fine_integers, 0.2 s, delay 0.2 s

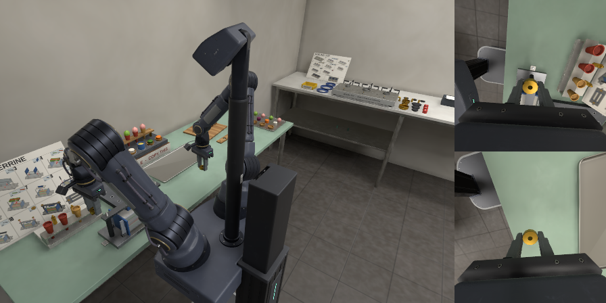R 354 -302 102, 0 0 -100, 99 -15 0, 31. L 394 253 195, -1 0 -100, 100 9 -1, 30. Base. Camera -411 613 888, 48 -72 -50, -82 -57 3
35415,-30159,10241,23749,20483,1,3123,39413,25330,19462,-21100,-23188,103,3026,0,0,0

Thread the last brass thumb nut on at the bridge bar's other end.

36313,-23456,12376,20645,23712,-42,31,40953,22940,16551,-22136,-22289,102,47,-2,5,3
